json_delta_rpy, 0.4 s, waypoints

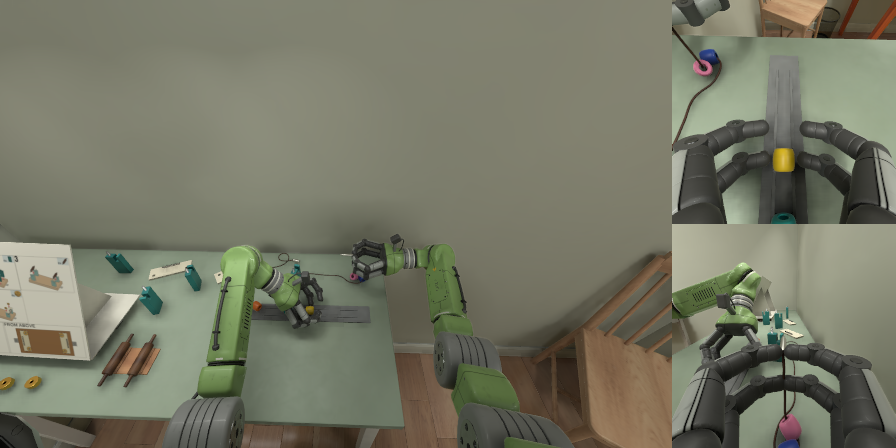R 610 -26 102, -1 100 -4, 100 1 0, 1, tips 19 -9 131, 18 8 131, -18 5 130, -18 -5 131. L 492 66 21, -1 -66 -75, -100 1 0, 29, tips 18 23 130, 18 -23 130, -18 -22 130, -18 22 130. Base. Camera 118 2 663, 76 2 -65, 3 -100 0

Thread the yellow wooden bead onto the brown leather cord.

{"right": {"position": {"x": -0.1, "y": -0.1, "z": 0.1}, "grip": 0.00, "thumb": {"thumb_x": 0.0, "thumb_y": 8.0, "thumb_z": -5.1}, "index": {"index_x": 0.0, "index_y": -12.9, "index_z": -8.0}, "middle": {"middle_x": 0.0, "middle_y": -11.3, "middle_z": -7.1}, "ring": {"ring_x": 0.0, "ring_y": 11.3, "ring_z": -7.2}}, "left": {"position": {"x": -0.8, "y": 0.8, "z": -2.1}, "grip": 0.19, "thumb": {"thumb_x": 0.0, "thumb_y": -6.0, "thumb_z": 0.0}, "index": {"index_x": 0.0, "index_y": 5.0, "index_z": 0.0}, "middle": {"middle_x": 0.0, "middle_y": 4.0, "middle_z": 0.0}, "ring": {"ring_x": 0.0, "ring_y": -4.0, "ring_z": 0.0}}}
